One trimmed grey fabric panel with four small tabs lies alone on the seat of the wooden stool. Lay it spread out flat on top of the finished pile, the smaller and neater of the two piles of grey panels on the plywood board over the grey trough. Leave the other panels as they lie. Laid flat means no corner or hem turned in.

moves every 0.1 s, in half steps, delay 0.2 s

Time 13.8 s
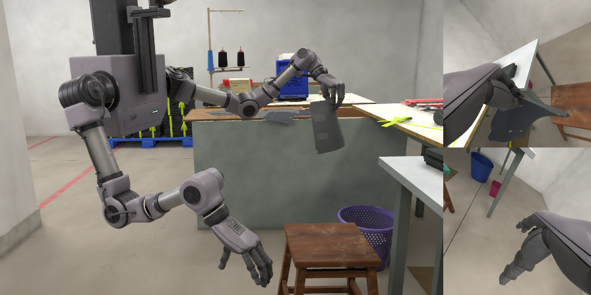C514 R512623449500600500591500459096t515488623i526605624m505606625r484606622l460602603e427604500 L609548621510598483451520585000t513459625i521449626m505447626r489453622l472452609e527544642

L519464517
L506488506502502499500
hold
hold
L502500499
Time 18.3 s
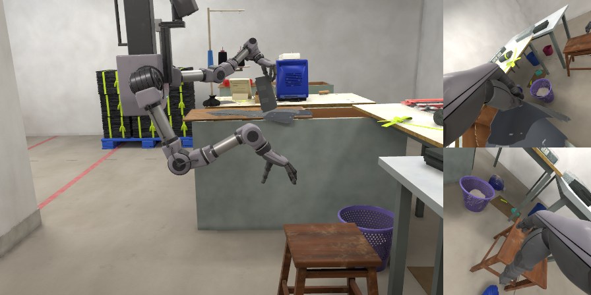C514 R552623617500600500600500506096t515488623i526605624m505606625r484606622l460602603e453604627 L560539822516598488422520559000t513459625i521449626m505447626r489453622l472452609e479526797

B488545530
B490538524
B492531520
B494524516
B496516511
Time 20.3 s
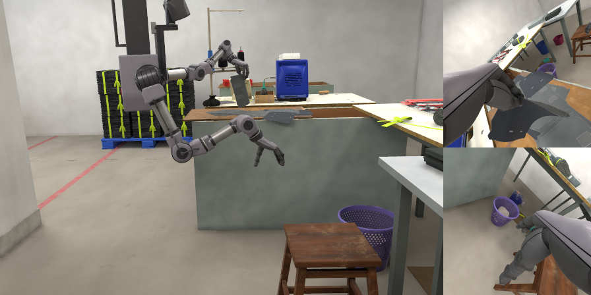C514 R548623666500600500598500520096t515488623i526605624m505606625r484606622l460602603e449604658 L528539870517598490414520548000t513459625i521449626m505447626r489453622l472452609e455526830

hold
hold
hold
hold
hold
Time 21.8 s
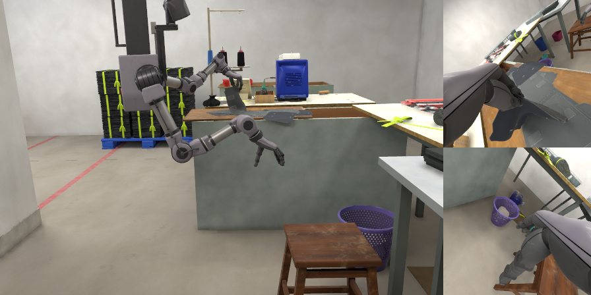C514 R548623666500600500598500520096t515488623i526605624m505606625r484606622l460602603e450604658 L516562875517598491414519547000t513459625i521449626m505447626r489453622l472452609e437548839

L448564520
L450558520
L453550518
L457544517
L458540515
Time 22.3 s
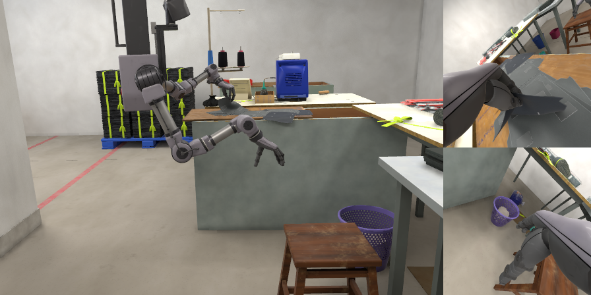C514 R548623666500600500598500520096t515488623i526605624m505606625r484606622l460602603e450604658 L503578880517598491414520547000t513459625i521449626m505447626r489453622l472452609e419554844

L458536515
L458534515
L465528514
L480518509
hold
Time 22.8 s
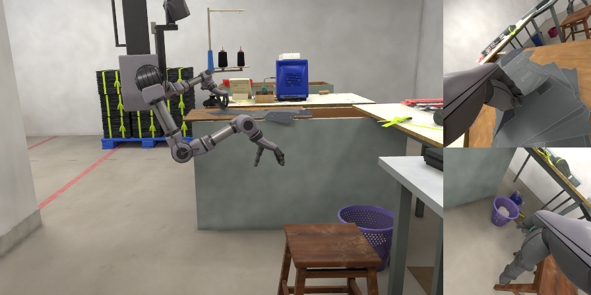C514 R548623666500600500598500520096t515488623i526605624m505606625r484606622l460602603e449604658 L492587884517598491414520547000t513459625i521449626m505447626r489453622l472452609e408553846

hold
hold
L500496500t503484495m500505498
L498494501t502497499i500496501m500494501r499489503l498490502
Lt502523502i502473503m500474502r497471503l495476503
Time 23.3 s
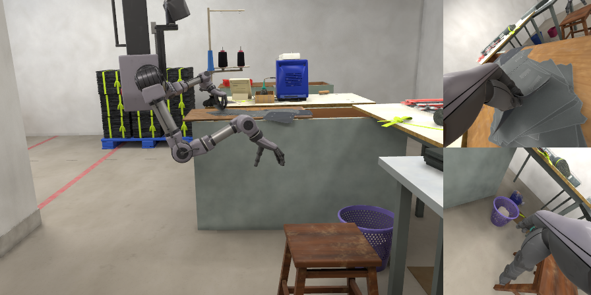C514 R548623666500600500598500520096t515488623i526605624m505606625r484606622l460602603e449604658 L491588884517598491414520547000t513459625i521449626m505447626r489453622l472452609e407553846

L498496501t502538500i503463501m500463500r496457500l493466500
L489480504i503466499m500472498l493468496
L481460507t500523497i502481497m500486498l496481496
L483450500t500510498i501489497m500492498r499493498l498489497
L495448485
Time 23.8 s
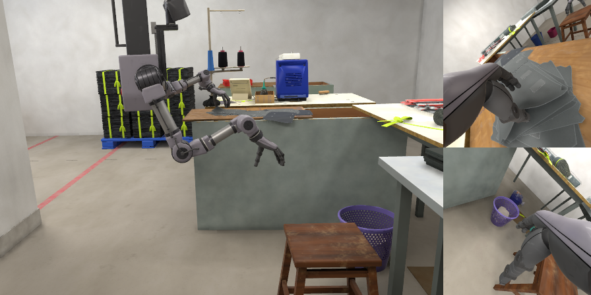C514 R548623666500600500598500520096t515488623i526605624m505606625r484606622l460602603e449604658 L489584885517598491414520547069t515496625i524411627m505411626r485408623l463411609e405550848

L511448460
L526446440i500499500m500499500
L530442430
L532442429
L531444432
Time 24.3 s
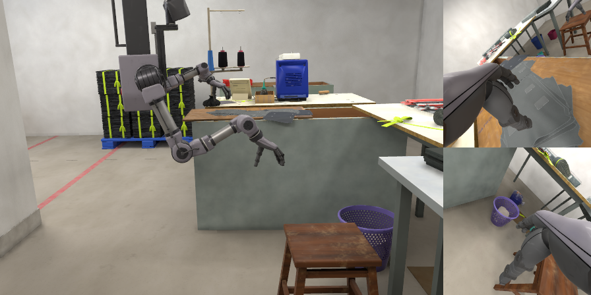C514 R548623666500600500598500520096t515488623i526605624m505606625r484606622l460602603e449604658 L492569874517598491414519547079t515500624i525406625m505406625r485405621l462406607e398544850

L533442431
L532442429
L530446434
L520466459
L507488485
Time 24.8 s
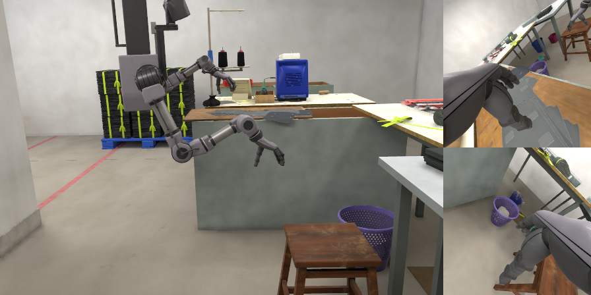C514 R548623666500600500598500520096t515488623i526605624m505606625r484606622l460602603e450604658 L500555857517598491414519547079t515501624i525406625m505406625r485405621l462406607e403546849

hold
hold
L501500502
hold
hold
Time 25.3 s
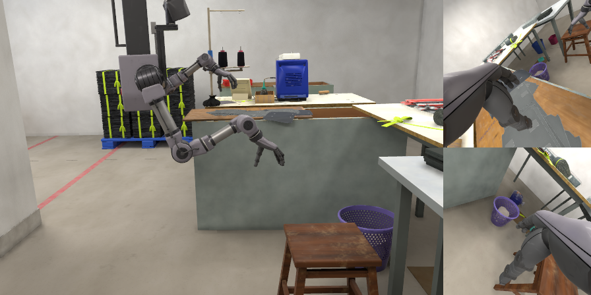C514 R548623666500600500598500520096t515488623i526605624m505606625r484606622l460602603e449604658 L501553855517598491414520547079t515501624i525406625m505406625r485405621l462406607e405547849

hold
hold
hold
hold
hold
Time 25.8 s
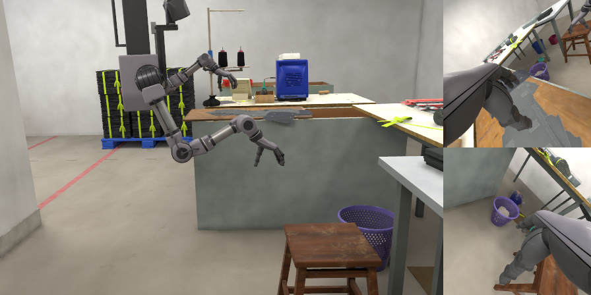C514 R548623666500600500598500520096t515488623i526605624m505606625r484606622l460602603e449604658 L501553855517598491414520547079t515501624i525406625m505406625r485405621l462406607e405547849

hold
hold
hold
hold
hold
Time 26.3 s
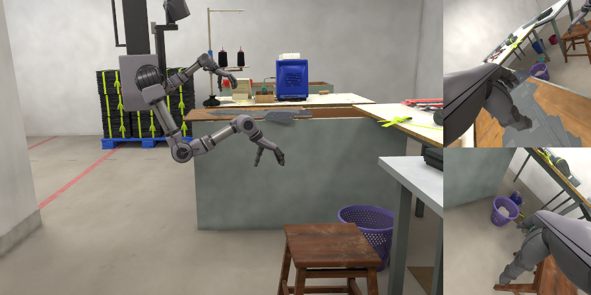C514 R548623666500600500598500520096t515488623i526605624m505606625r484606622l460602603e449604658 L501553855517598491414520547079t515501624i525406625m505406625r485405621l462406607e405547849

done
